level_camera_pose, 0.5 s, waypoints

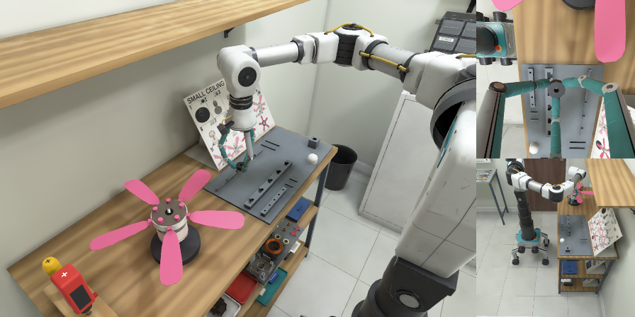R 7 561 684, 0 100 0, -42 0 91, 25, tips 0 -17 199, 16 10 199, -17 11 199. Base. Camera 1544, 0 61 79, 100 0 0
R502640421500600500458500591025t500500500i500500500m500500500 B500500500

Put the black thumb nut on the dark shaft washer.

R469638395500600500406500534010t500509498i486494495m515493495
